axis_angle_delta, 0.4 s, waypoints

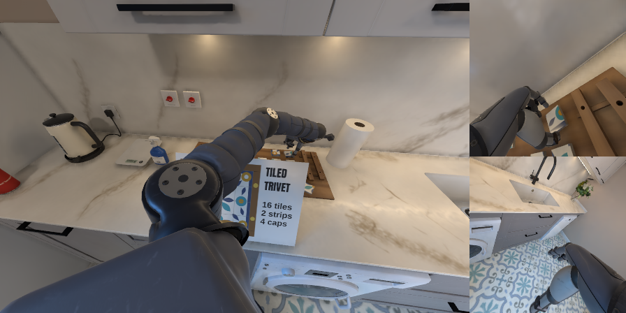R 425 -439 278, 0 0 -100, 100 0 0, 96, tips 15 -12 123, 21 106 124, 4 106 125, -13 107 122, -28 104 102. L 630 544 38, -20 7 -98, -34 -94 0, 35, tips 15 -12 125, 15 -81 125, 6 -44 74, -10 -40 66, -21 -39 60. Base. Head 66 43. Camera 84 75 603, 30 67 -68, 91 -41 0

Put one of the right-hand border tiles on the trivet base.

right position: 0.0 0.0 0.0
left position: -0.1 -0.1 -1.5; rotation: 0.00 0.01 -1.00 0.5; gripper: 3.6; thumb: 0.0 0.1 0.0; index: 0.0 0.0 0.0; middle: 0.0 0.0 0.0; ring: 0.0 0.0 -0.1; little: 0.0 0.0 0.0
